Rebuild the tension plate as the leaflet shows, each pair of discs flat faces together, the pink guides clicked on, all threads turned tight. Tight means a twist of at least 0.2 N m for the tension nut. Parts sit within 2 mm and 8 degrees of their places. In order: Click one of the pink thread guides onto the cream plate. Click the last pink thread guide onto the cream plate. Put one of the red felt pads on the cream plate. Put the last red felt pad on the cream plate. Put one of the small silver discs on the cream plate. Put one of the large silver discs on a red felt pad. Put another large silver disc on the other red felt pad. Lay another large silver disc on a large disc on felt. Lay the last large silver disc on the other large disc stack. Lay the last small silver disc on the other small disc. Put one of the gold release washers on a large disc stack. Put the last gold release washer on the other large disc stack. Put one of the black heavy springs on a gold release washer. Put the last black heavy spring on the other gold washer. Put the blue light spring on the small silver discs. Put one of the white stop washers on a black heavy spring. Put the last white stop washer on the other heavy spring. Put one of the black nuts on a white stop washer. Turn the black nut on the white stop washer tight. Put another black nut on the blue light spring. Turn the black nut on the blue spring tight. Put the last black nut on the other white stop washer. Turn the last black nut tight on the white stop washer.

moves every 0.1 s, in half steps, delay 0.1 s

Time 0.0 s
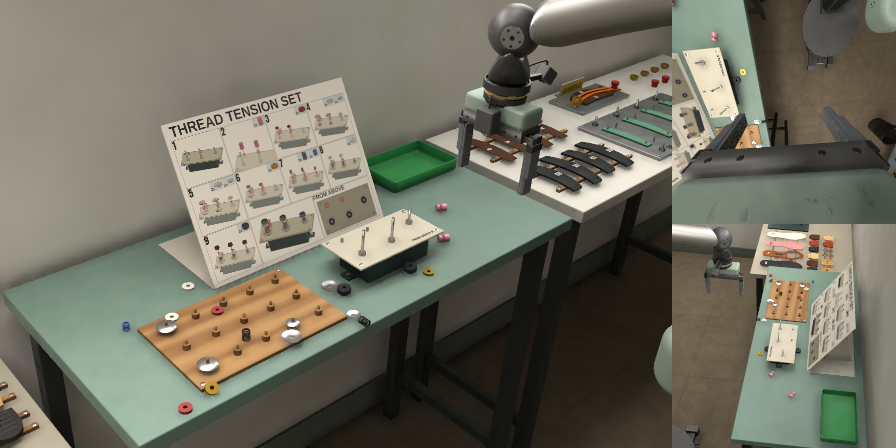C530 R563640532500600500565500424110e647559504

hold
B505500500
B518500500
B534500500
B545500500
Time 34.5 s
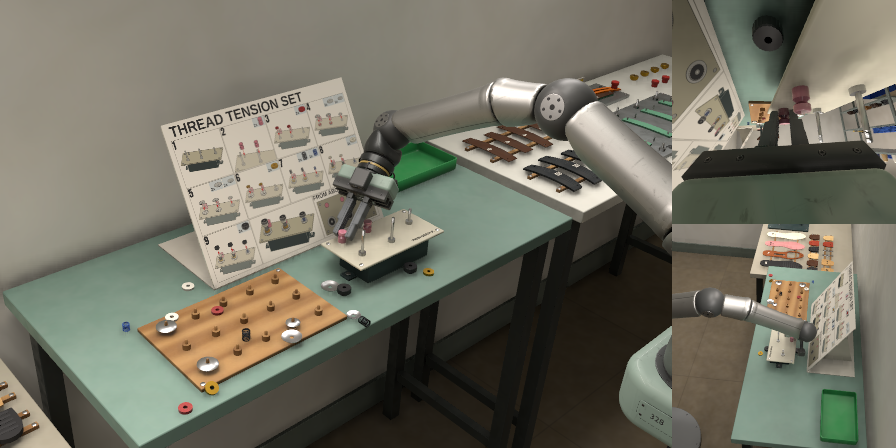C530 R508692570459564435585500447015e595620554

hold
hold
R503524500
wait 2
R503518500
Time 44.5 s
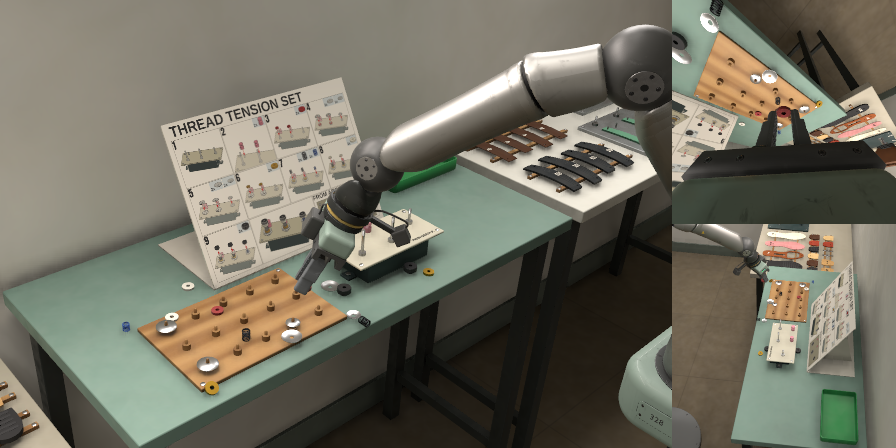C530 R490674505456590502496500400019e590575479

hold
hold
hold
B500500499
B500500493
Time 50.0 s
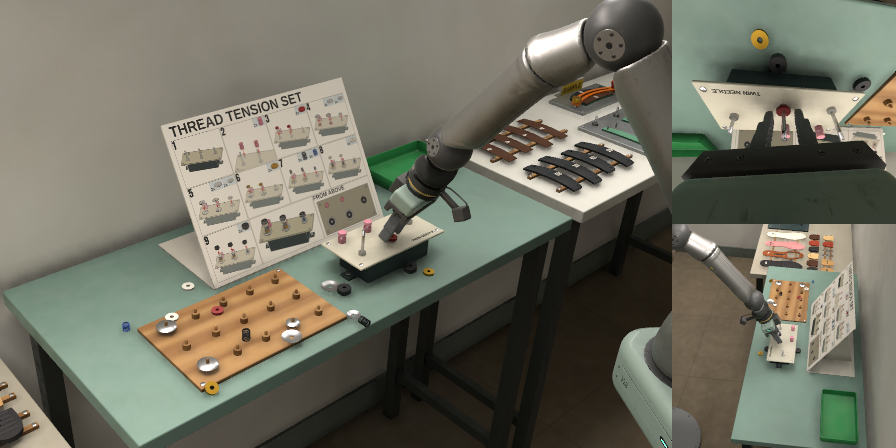C530 R530692573465590527438500421029e594575511

R500500500
hold
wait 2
R500482500
R500460500
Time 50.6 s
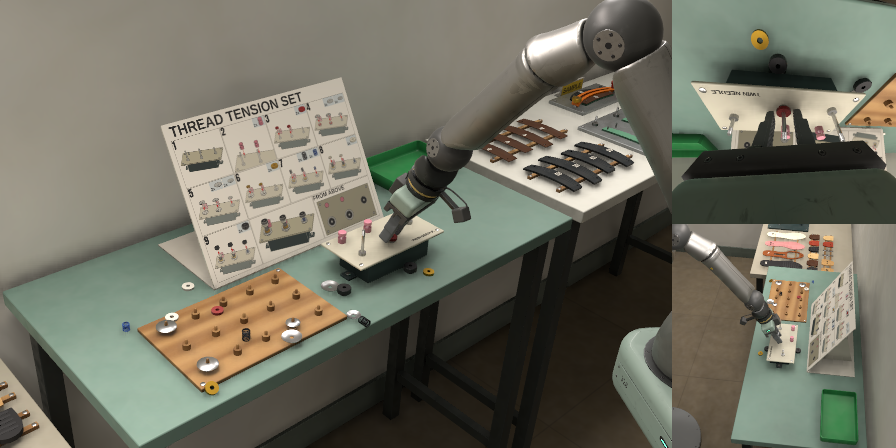C530 R530692573466590527438500421026e594574510

R500434498
R495420497500496500500
R482434489500490498500
R466462480497484496500
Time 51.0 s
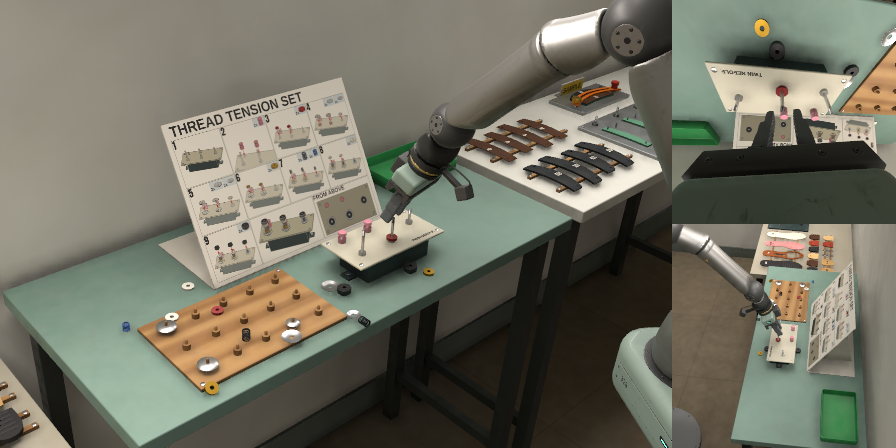C530 R529677573465590527440500420026e599570504

R443492468497476496500
R429514457497468496500
R422526452499464496500
R420526452499462496500
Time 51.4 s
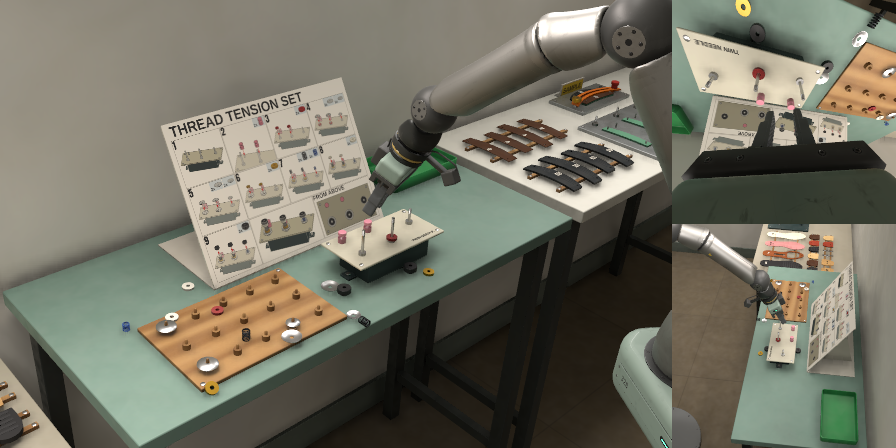C530 R516676565463591517458500409026e594573506

R420524452497462496500
R420524454497462496500
R420526452500462498500
R422526452500464498500
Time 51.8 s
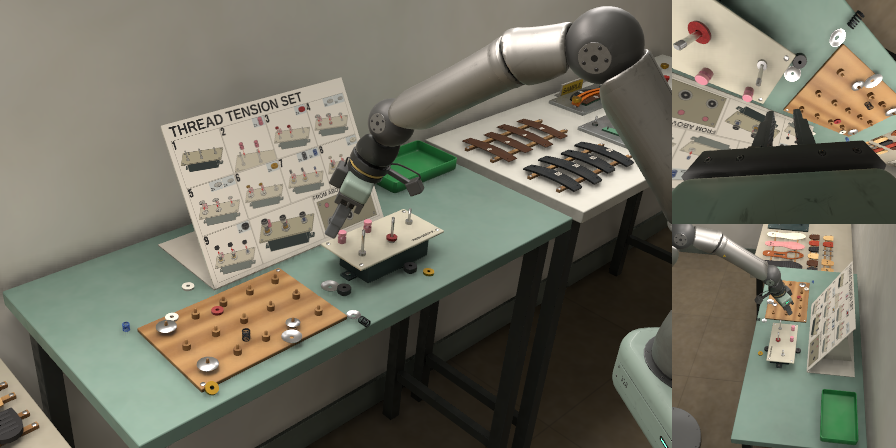C530 R498682554463593506486500401026e584581510

R422524452499464496500
R420524452501464496500e445554502
R419526450501462496500e443562499
R419526450501462496500
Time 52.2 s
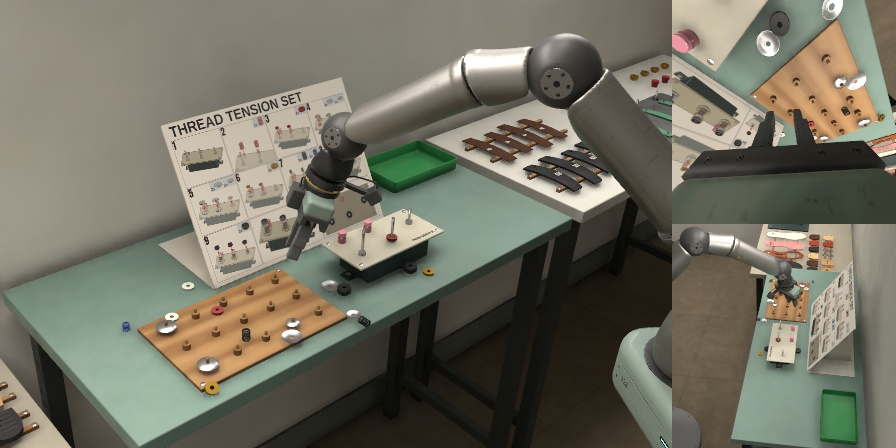C530 R480688543466594496514500401026e572594511

R420524452501464496500
R420524452502464498500
R424524455502464498500
R431522460502468498500
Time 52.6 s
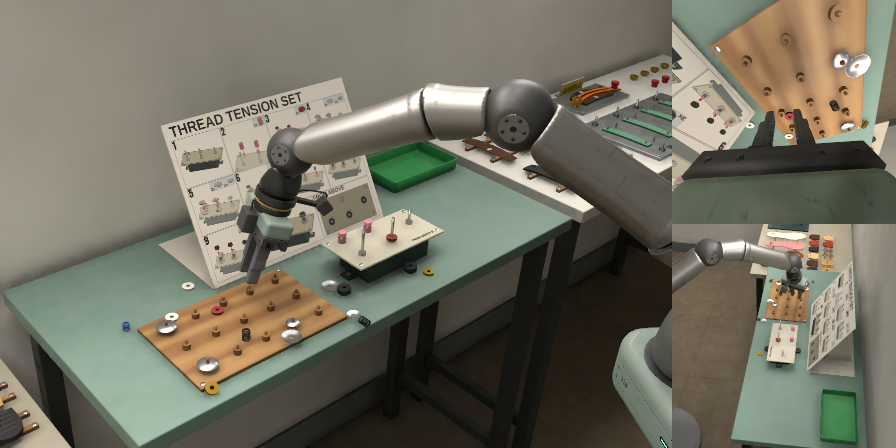C530 R463693533472595488541500409026e559613511

R449522469502478498500
R470520483500488500500
R487514494
R496512499500498502500
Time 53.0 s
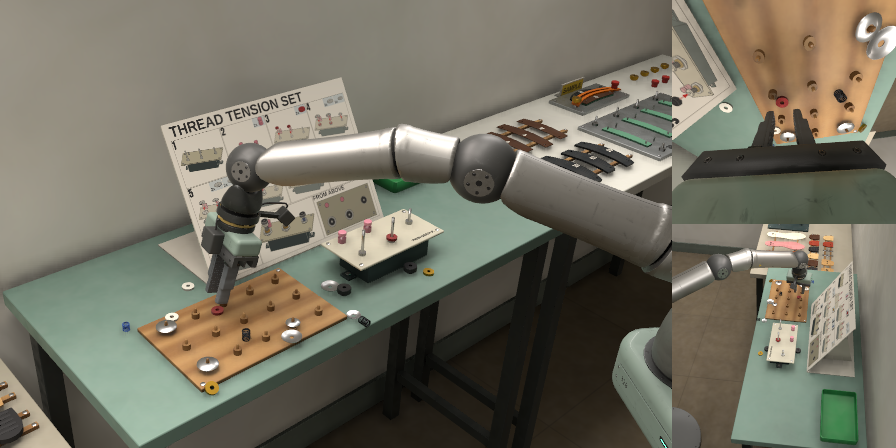C530 R454698527476596484554500416026e553628511

hold
hold
hold
hold
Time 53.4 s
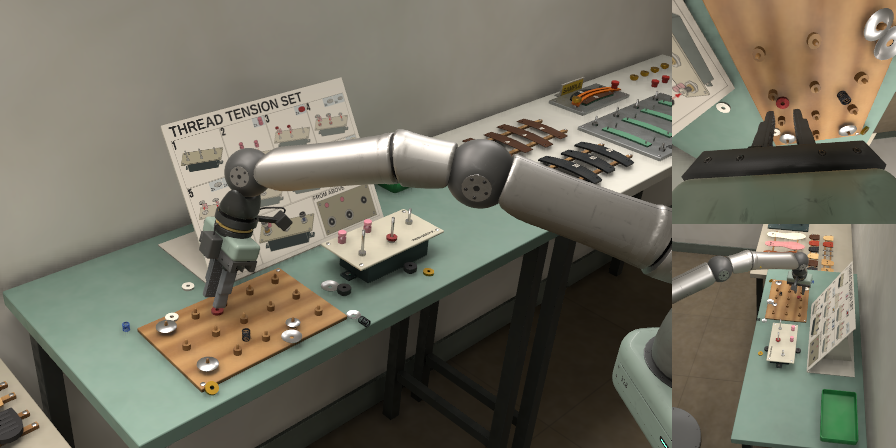C530 R453699527475596484555501416026e553628511

hold
R500516502
R498528502
R498528502
R500518502
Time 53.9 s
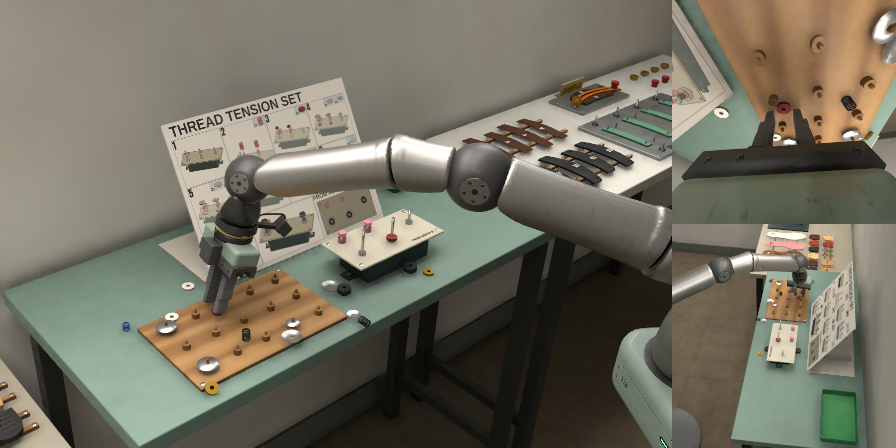C530 R453704527475596484555501416026e553630511

hold
R500502500
hold
R500500500500502500489
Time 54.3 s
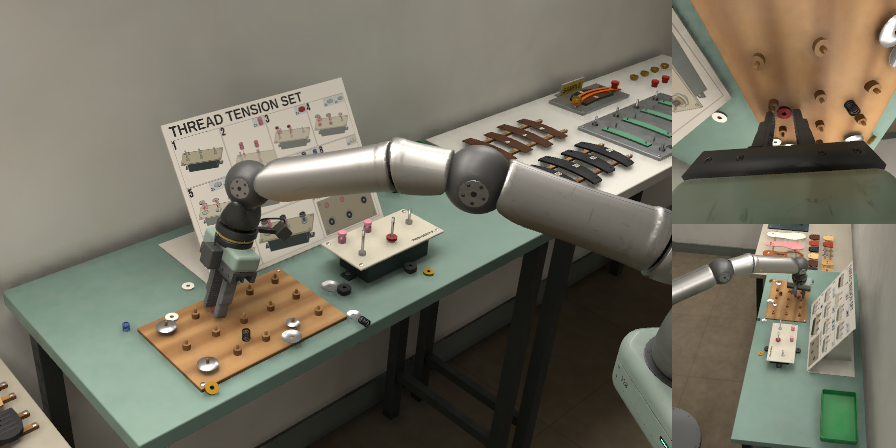C530 R453705527475596484555501416026e553630511

R500500500
hold
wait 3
R500480500
R502458502
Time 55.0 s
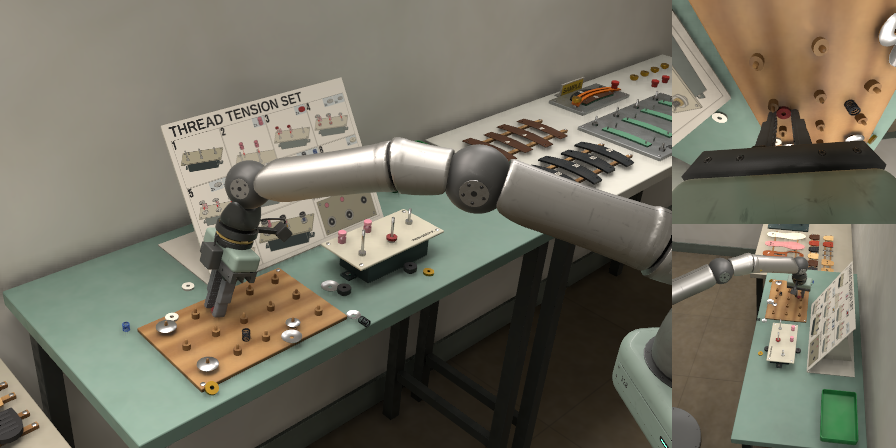C530 R453704527475596484554501416020e553629511

R513448506500506500500
R527454513500514498500
R550460527500526500500
R575470541500536500500
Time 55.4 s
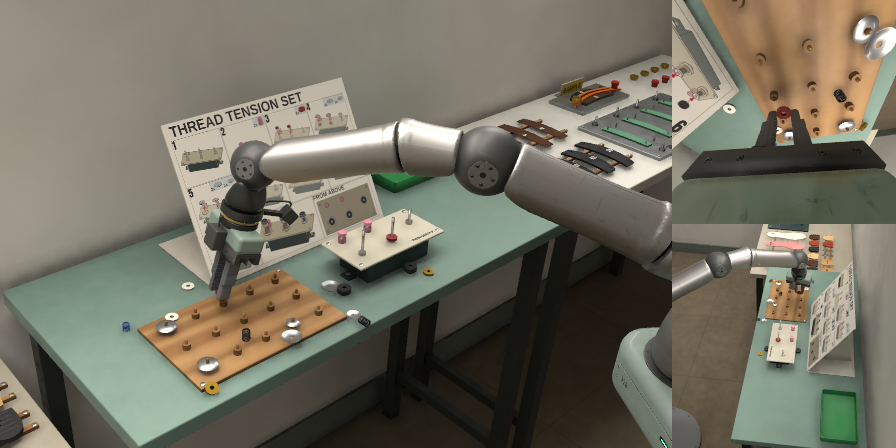C530 R457694530474596486548501412020e558614511

R588472546500542500500
R588476546500546498500
R588476546500546498500
R588476546500544498500
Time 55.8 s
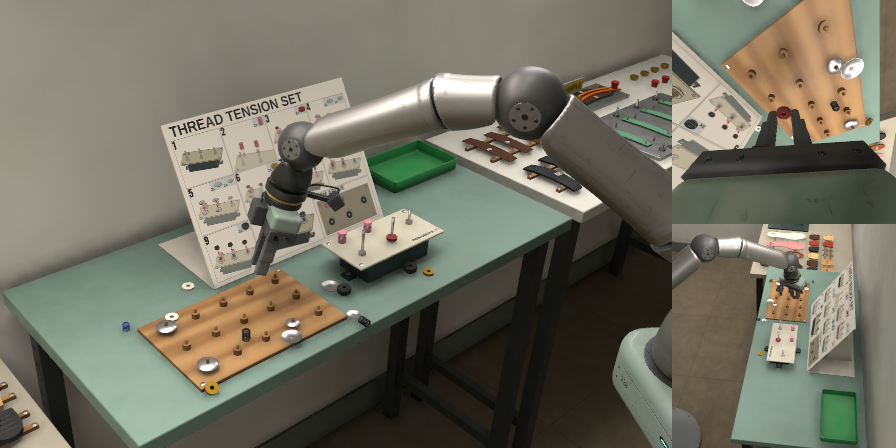C530 R476688540470595496516501401020e571593509

R588474546500544500500
R588476546500546500500
R588474546500546498500
R586474545500544498500e540460474
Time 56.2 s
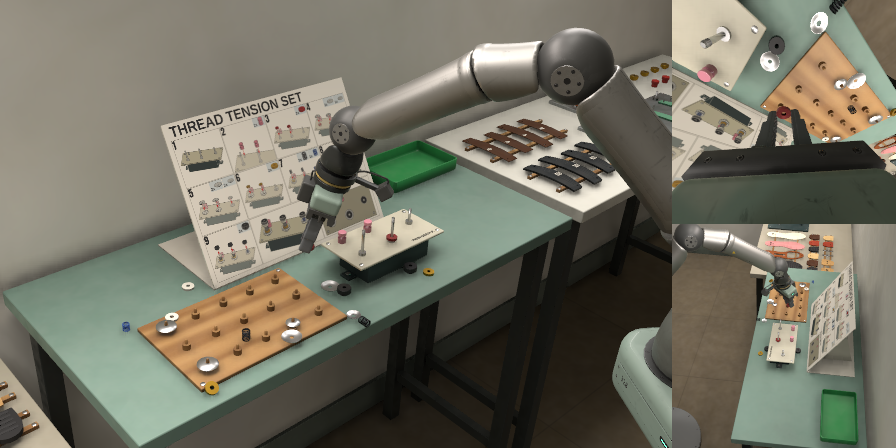C530 R496682550470595506481500402020e582581505

R584476543500542500500
R575480539500538500500
R555490530500528498500
R530502517500516498500
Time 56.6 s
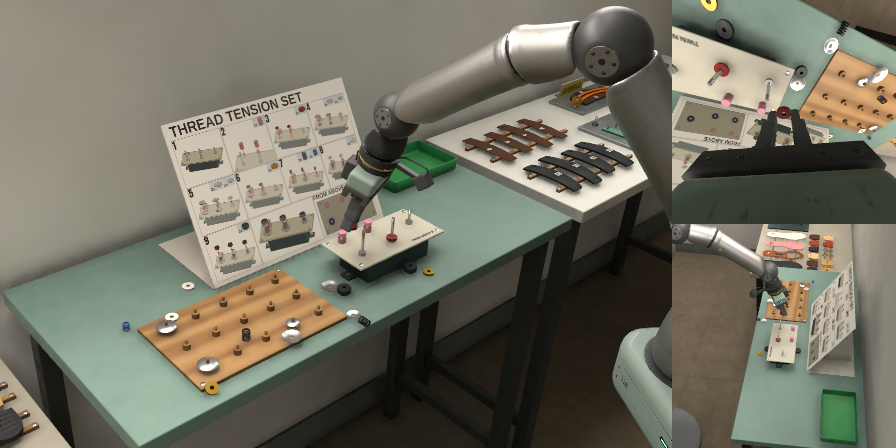C530 R513677559473595514453500412020e589575501

R514510508
R505512503
R500510500
hold
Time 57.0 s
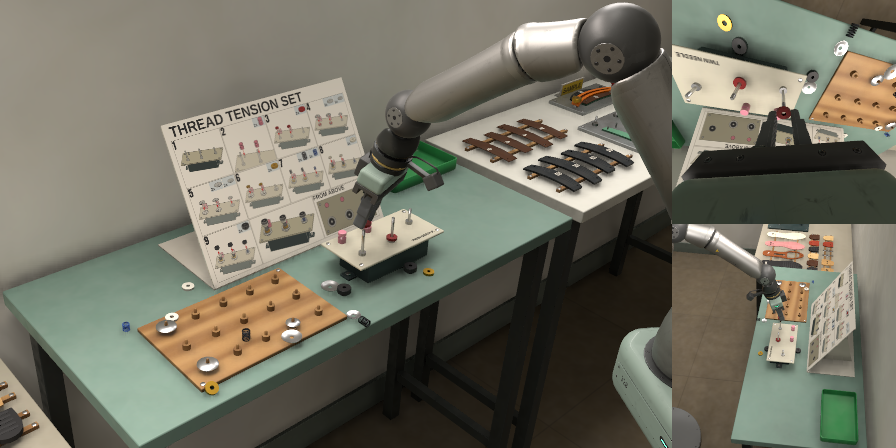C530 R516679561474595515449500414020e589575501

hold
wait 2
R498504500
R498512500
R500514500
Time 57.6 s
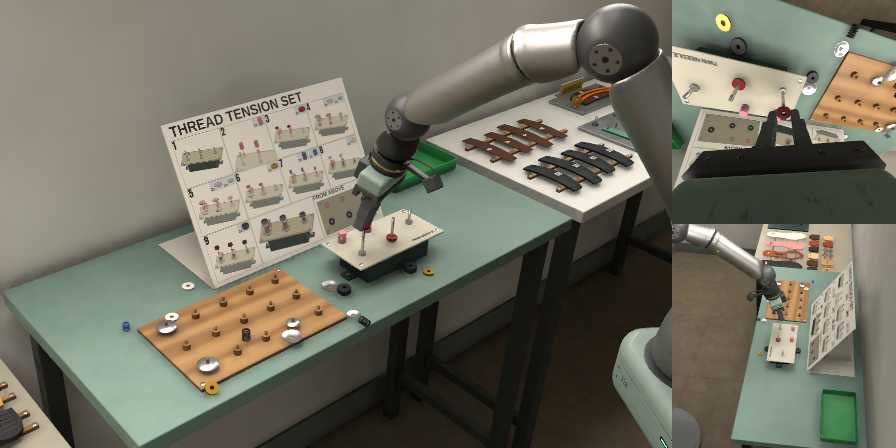C530 R516680561475595515449500414020e588576502

R500512500
R500508500
hold
hold
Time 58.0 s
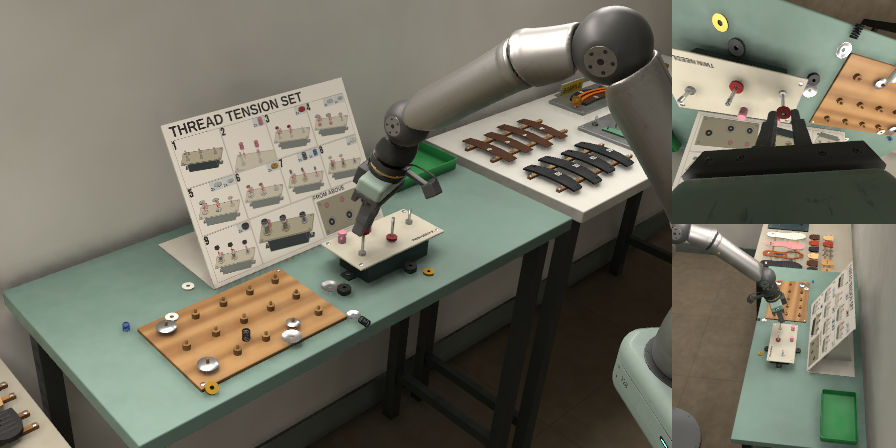C530 R516682561474595515449500414020e588576502

R500516500
R500532500
R500540500
R500538500
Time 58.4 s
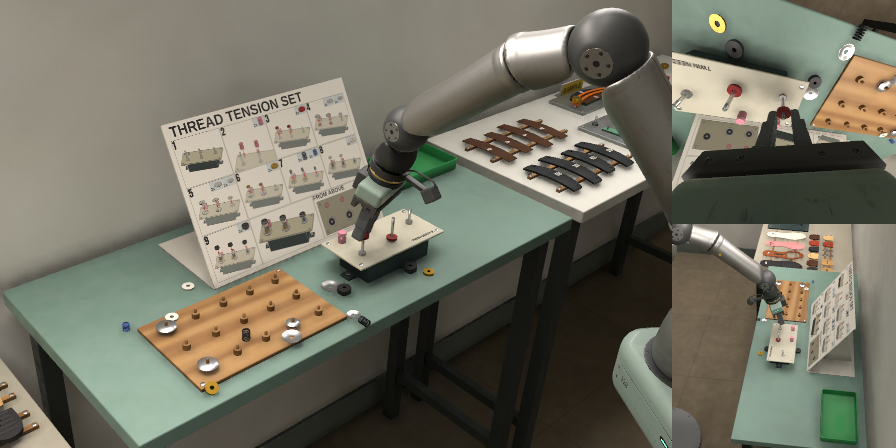C530 R516686561475596515449500414020e586578503

R500528500
R500516500500500500510
R500506500500502500506
hold
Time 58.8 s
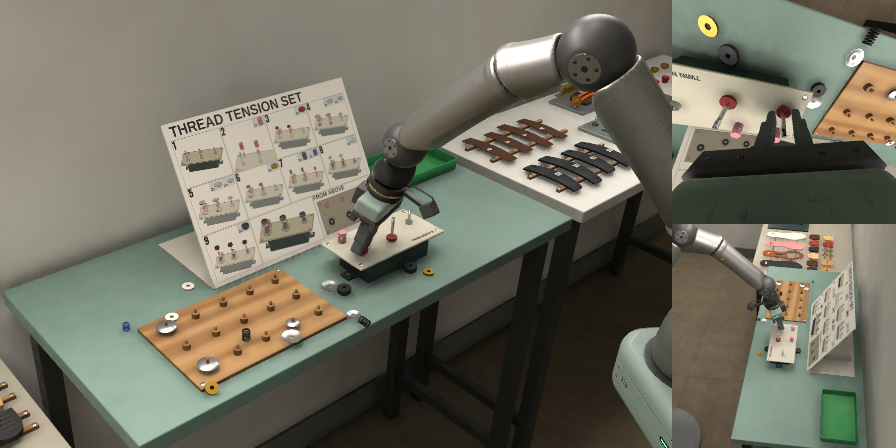C530 R516692561475596515449500414030e584580505

R500500500
hold
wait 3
R500480500
R500458500
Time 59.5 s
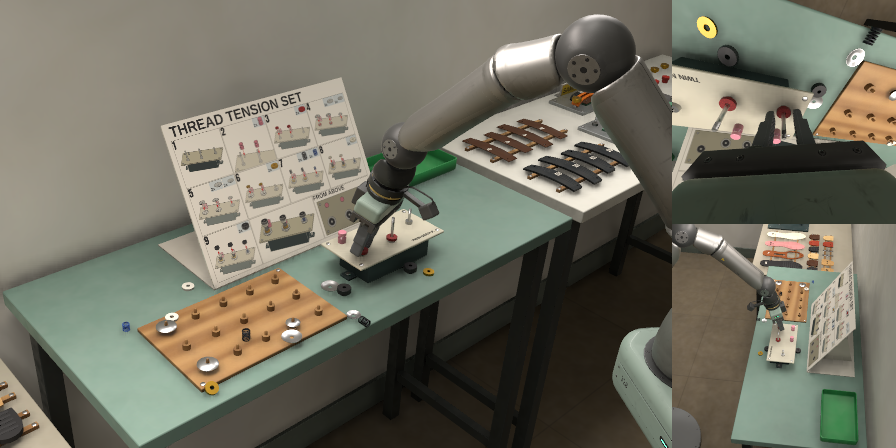C530 R516691561475596515448500414026e584579504

R497440494500502500500
R491438487500506498500
R478460470497516494500
R464492450494526491500
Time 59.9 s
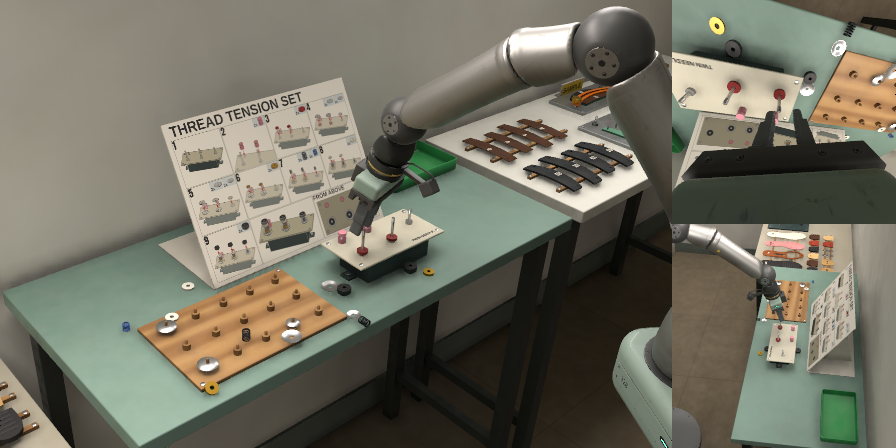C530 R514679557477596516443500418026e587576499

R453514434492536489500
R447520425490542488503
R442522419488544488500
R441524418486544490500
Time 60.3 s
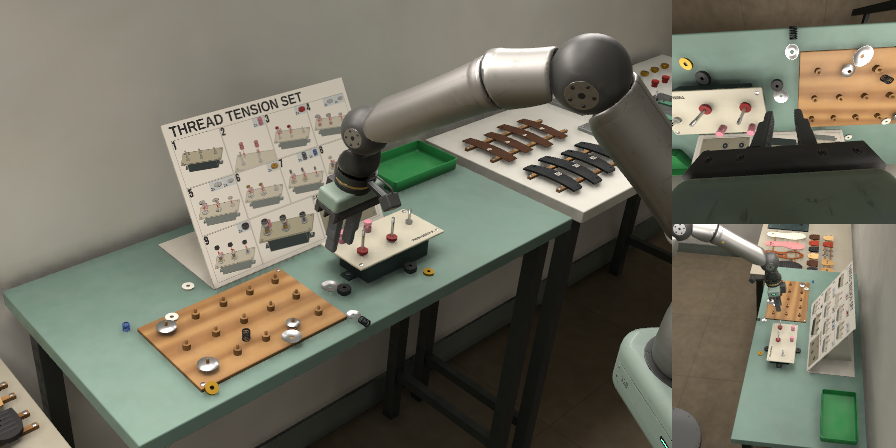C530 R504682544489598514424500435029e578582491

R444524419484544493500
R444522421484542493500
R450522430487538494500
R460522442489530496503
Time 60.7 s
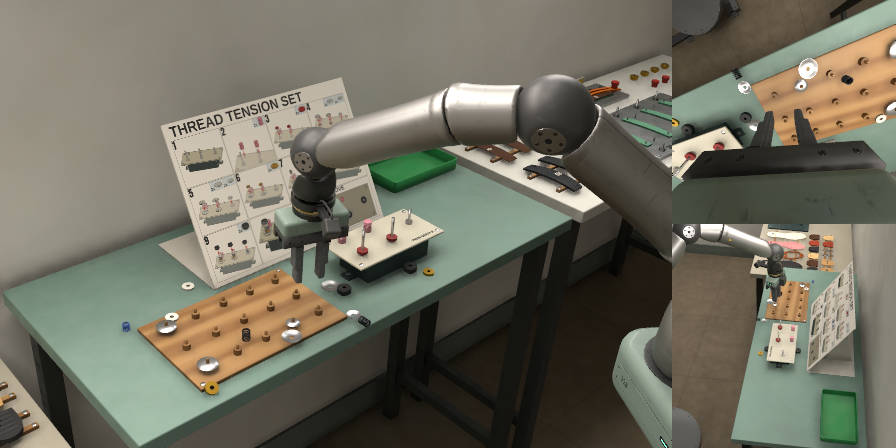C530 R490688524499600504406500466029e566596483

R477528466491518498500
R489534486496508501500
R496528499
R500518500
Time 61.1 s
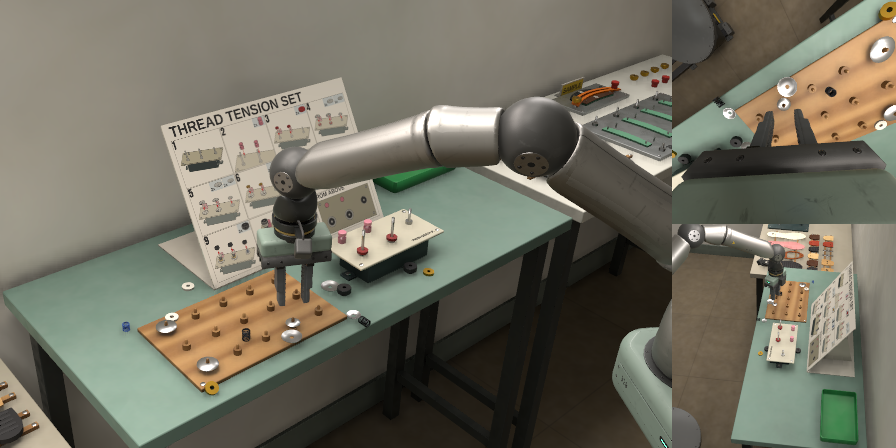C530 R487694519500600501403500475029e562601483

R500508500500500500500
R500502500
hold
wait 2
R500514502
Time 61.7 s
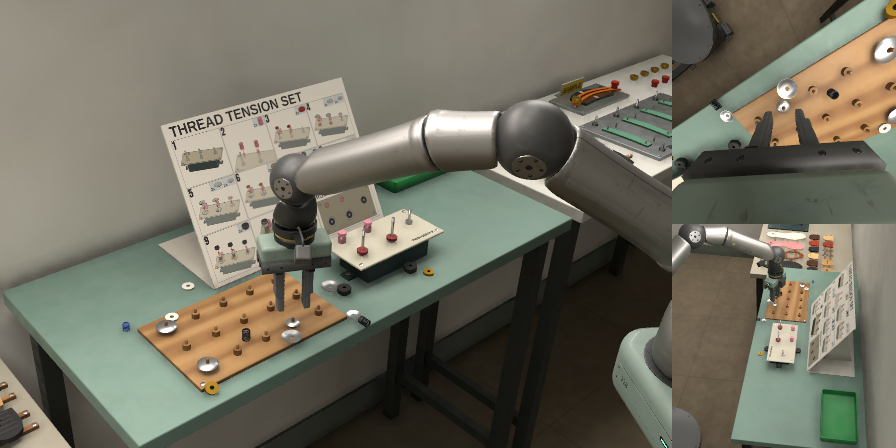C530 R487695519500600501403500475032e562601483

R500530502
R500536502
R500534502
R500524502
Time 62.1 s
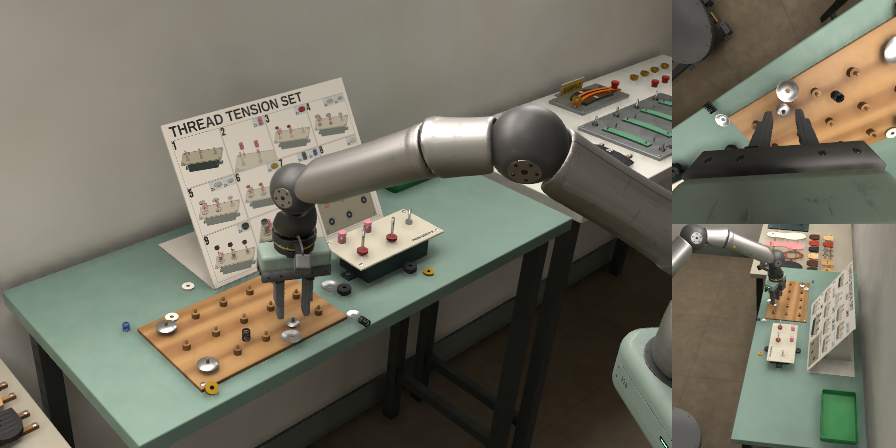C530 R487701520500600501403500475032e560604483

R500514500
R500506498
hold
R500500500500500500487
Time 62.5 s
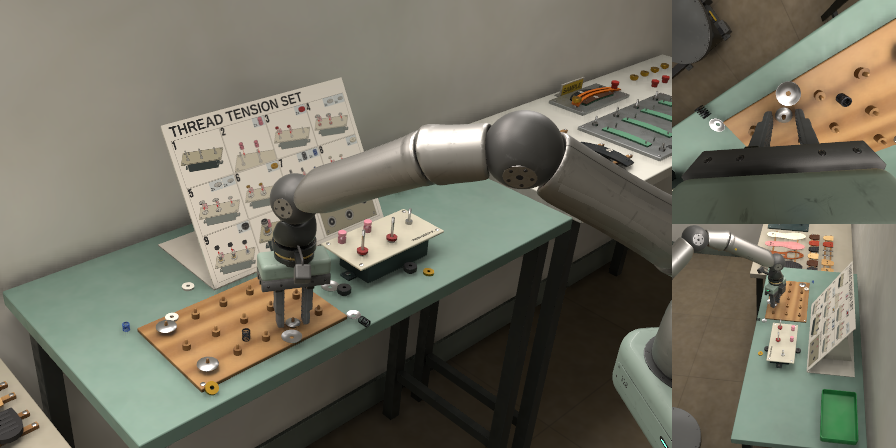C530 R487704520500600501403500475032e559605483

hold
hold
hold
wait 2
R500486500e503496493
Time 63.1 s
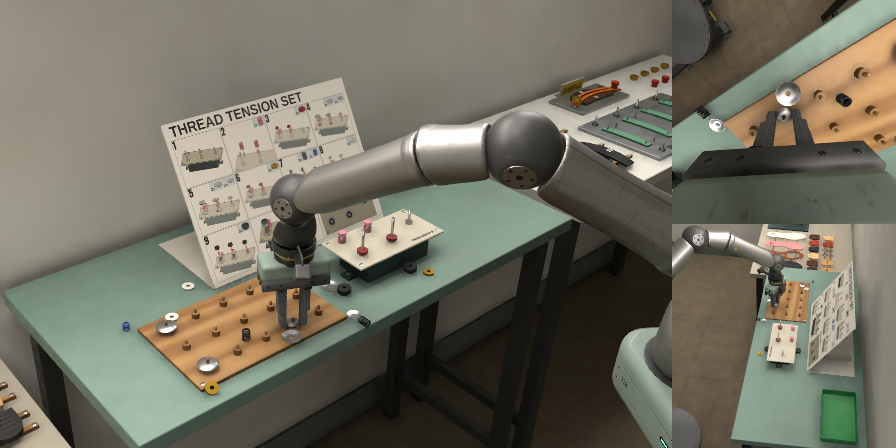C530 R487704520500600501403500475024e559605483

R500466500e507488493
R502440500
R505422503
R516422519500496500500
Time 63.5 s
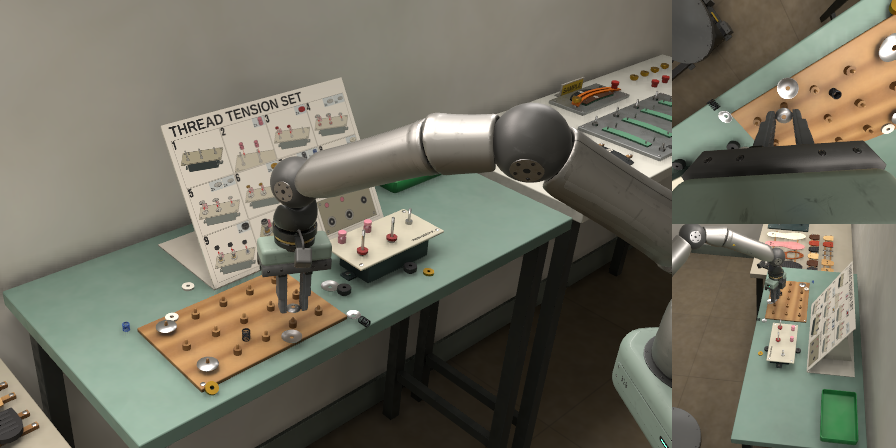C530 R487692520500600501403500475024e563600482

R530438541500492500500
R547460564500488500500
R560480578500484498500
R565490583500482498500
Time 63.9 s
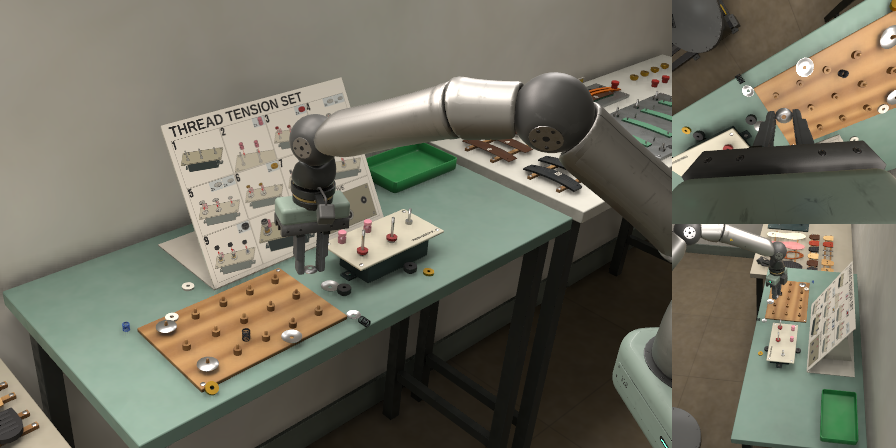C530 R497682533500600501406500466024e569592488

R567490585500482500500
R567490585500482500500
R565490585500482500500
R563490584500482500500
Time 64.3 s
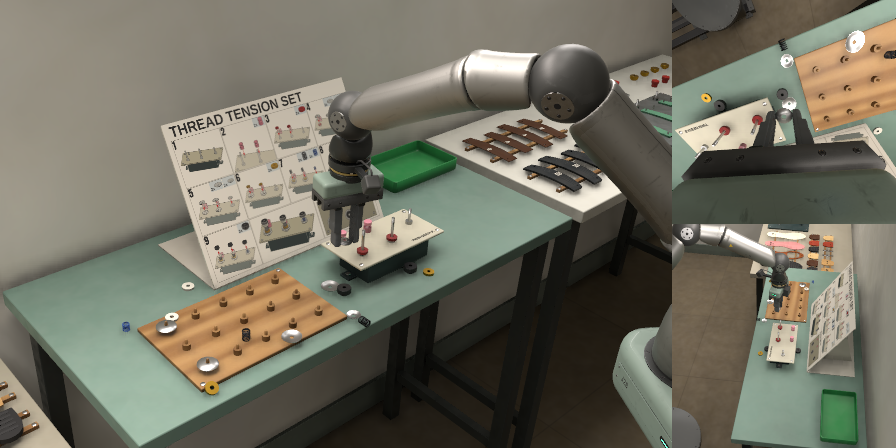C530 R510680549500600500411500455024e574587495

R565488583502482500500
R567490585502482498500
R565490585500482498500
R565490585500482500500
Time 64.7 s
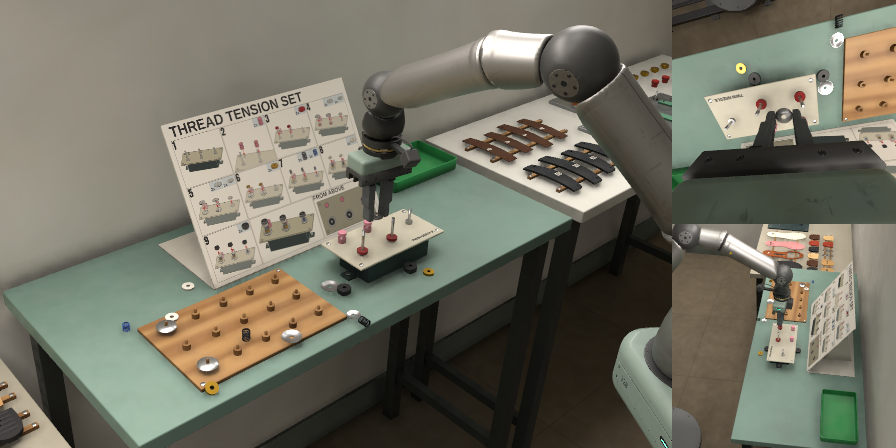C530 R526678570500600500419500441024e581583508

R565490583500484500500
R559500576500484500500e513504538
R549514566502486500500
R530530541502492500500
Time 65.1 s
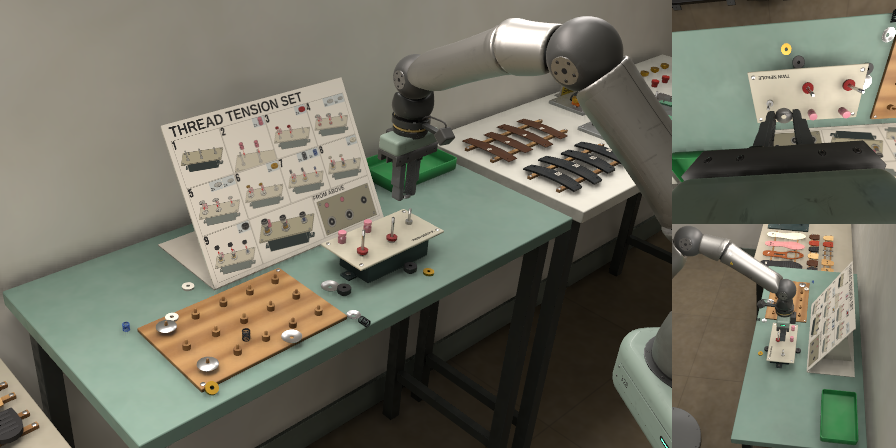C530 R539678587500600501427500432024e584584517

R514542520500496500500
R503536506
R500520500
R500508500
